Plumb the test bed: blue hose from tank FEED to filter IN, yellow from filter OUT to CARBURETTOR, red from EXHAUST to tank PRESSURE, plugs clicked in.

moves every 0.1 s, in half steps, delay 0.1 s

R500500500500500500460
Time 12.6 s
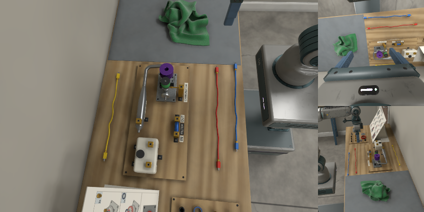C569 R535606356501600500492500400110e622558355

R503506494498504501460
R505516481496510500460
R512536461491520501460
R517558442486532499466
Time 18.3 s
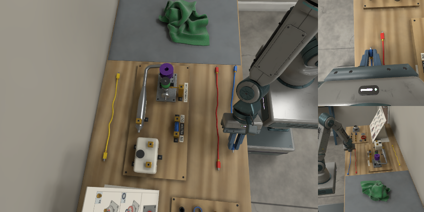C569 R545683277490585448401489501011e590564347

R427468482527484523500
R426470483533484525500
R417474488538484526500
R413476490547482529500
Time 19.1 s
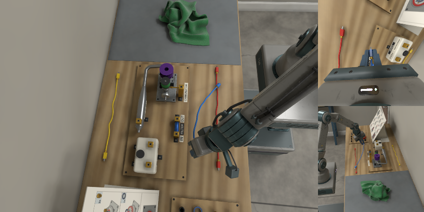C569 R508671273462593505414467460011e593571317

R412480512566486518500
R415482517566488515500
R416484523566490510500
R423486523562490508500
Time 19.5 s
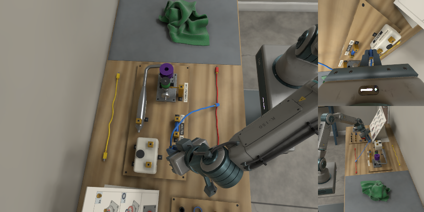C569 R492667276453580538421481442011e587586299

R435494524553492504500
R450500522540496502500
R470504515526498501500
R484504509514498501500
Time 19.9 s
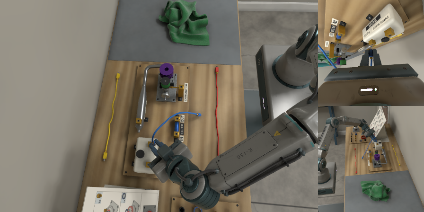C569 R481666280450563560423499436011e581598290

hold
R499500503
hold
hold
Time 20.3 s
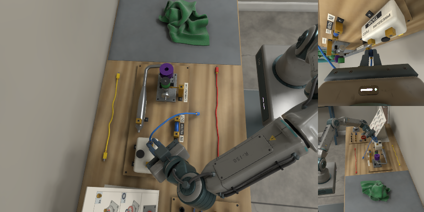C569 R481666281449562560423500436011e580599290

hold
R498504501
R494508501502500499500
R491514501
R496518500
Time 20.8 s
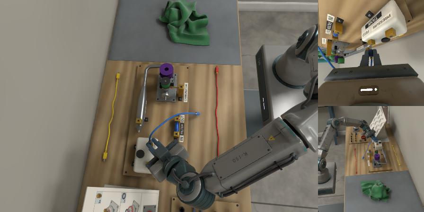C569 R480668281450562560423501436011e579601289

R500520500
R501522502
R501526502
R501530502499502498500
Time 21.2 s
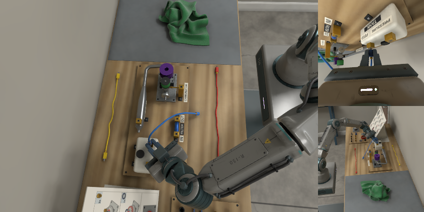C569 R479670281449561561424500435011e579602288

R501532502
R501534502
R501532502
R501536502
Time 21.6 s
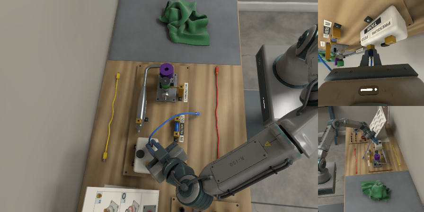C569 R480671281448560561423499436011e579603287

R501538502
R501540502
hold
hold
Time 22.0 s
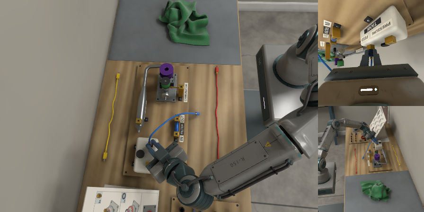C569 R480671281448559562423499436011e579604287

R499530503
R499520503
R499512503
R499506503
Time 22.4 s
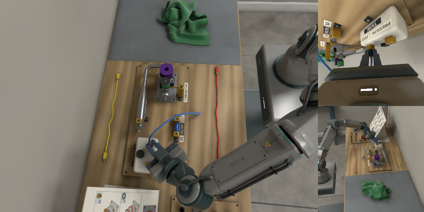C569 R480671281449560561423500436011e579603288

hold
hold
R499502503
R499500503
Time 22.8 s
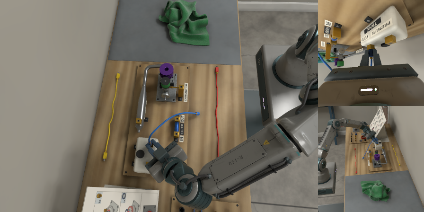C569 R479671281450561561423500436011e579603288

R499498503
R499496503
hold
hold
R501498502
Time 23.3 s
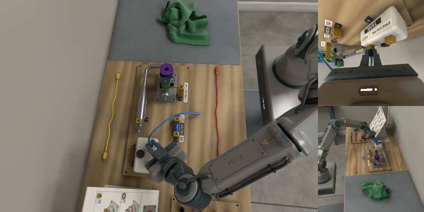C569 R479671281450562561423501436011e579602289

hold
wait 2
R501500502500500500515
hold
R500500500
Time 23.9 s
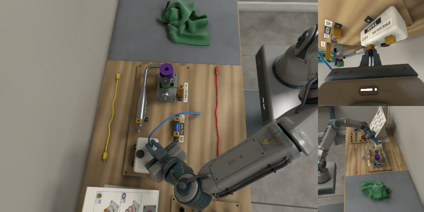C569 R479671281450562561423500436026e579602289

hold
R502498496
R506490494
R515482489
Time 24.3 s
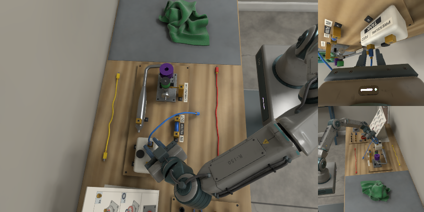C569 R480671281450562561423500436026e579602289

R531478486501498495500
R551480492502496487500
R569488508502490480500
R583502528503488473500
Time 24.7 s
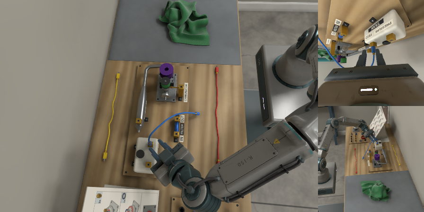C569 R490667279453565560426507433026e585595291

R594520547503484466500
R595534561503480461500
R594540571502480460500
R585540576502480460500
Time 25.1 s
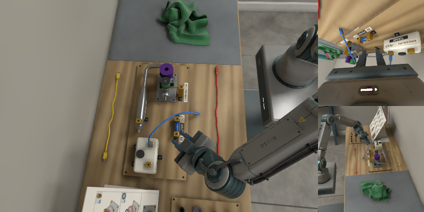C569 R507671289462574556438524425026e592581302

R570542577500478461500
R550542575499480466500
R528538565499484475500
R512532549499488482500
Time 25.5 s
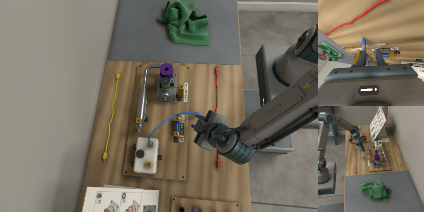C569 R521681306475582551460539417026e592575312

R502522531498494489500
R498512517499498494500
hold
hold
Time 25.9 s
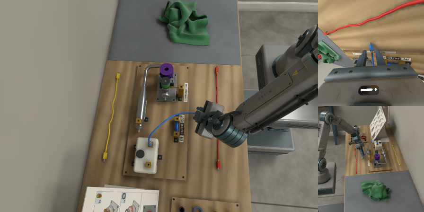C569 R521684311478584549465540416026e590574314

hold
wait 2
R498502501498496501500
R498506504495486499500
R498508504493478495500
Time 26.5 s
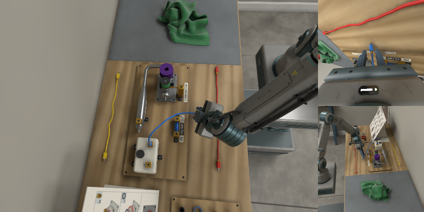C569 R521685311476586546471539413026e590574315

R498508504492476493500
R495510503489476493500
R496510505489476493500
R497510502490476494500
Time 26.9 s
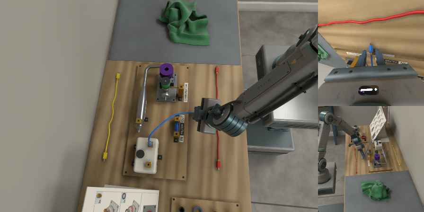C569 R520687312474589536487534407026e590571320

R498510501490476494500
R496508500491480496500
R495508503
R492510502499496498500
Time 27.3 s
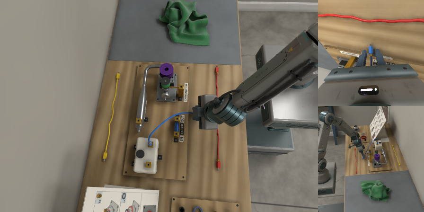C569 R519689312472592527500529404026e589570323

R492510502
R493508504
R493508504
R500500500
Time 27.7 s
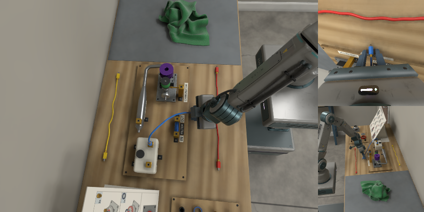C569 R518691312473592527502528404026e587571323

hold
hold
hold
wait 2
R500500500500500500473
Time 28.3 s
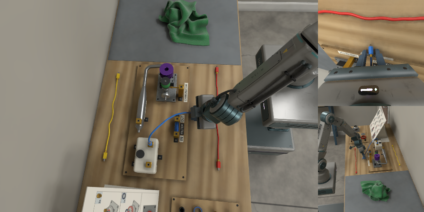C569 R518691312472592527501529404026e587571323

hold
hold
hold
hold
R499492498499500503500
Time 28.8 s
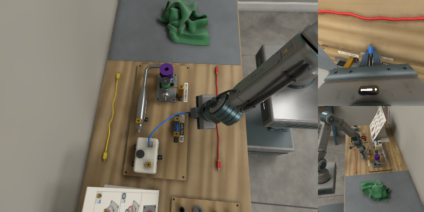C569 R518691312472592527501529404011e587571323

R495480496498500504500
R483462482494502513500
R466446464489502525500
R445440444482502541500
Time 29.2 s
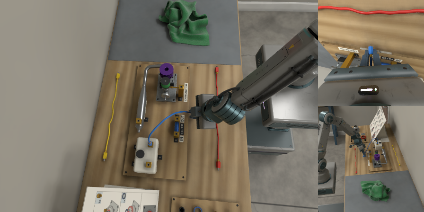C569 R514683308464590523498524403011e591569324

R430444432476504551500
R430460432473502550500
R440478440477500544500
R459492457483500531500
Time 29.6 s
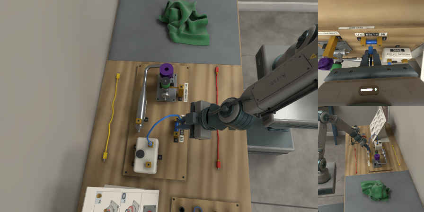C569 R499674294433574509491504400011e599571314

R476500475491500517500
R490502490495500507500
hold
hold
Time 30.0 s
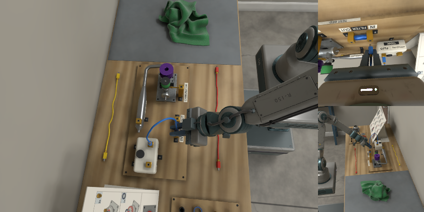C569 R497674292429570506491500400011e602575306

hold
hold
R498502501
R498508501
R498514501
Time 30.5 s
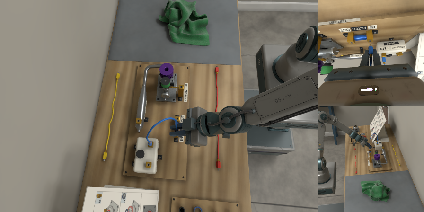C569 R497675292429570506491500400011e602575305

R500520500
R500520500
R500520500
R501522502502500499500
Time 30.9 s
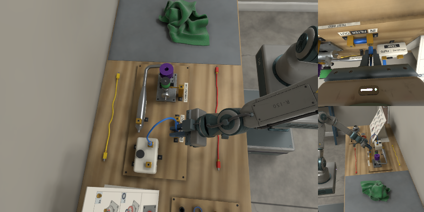C569 R497678292429570506491499400011e603579300

R501524502
R500526500
R500528500
R500528500
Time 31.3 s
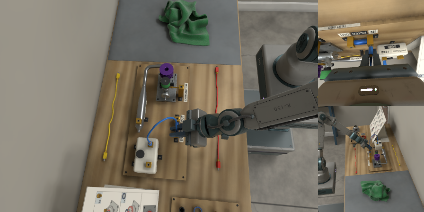C569 R497679292428569506491500400010e604580298

R501528502
R501530502
hold
R501530502
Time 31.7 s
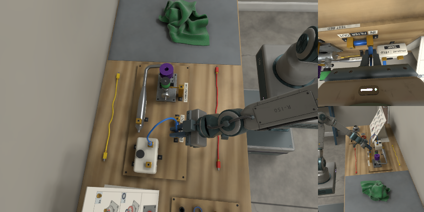C569 R497679292428569506491499400010e605581297

hold
hold
hold
hold
R499514503
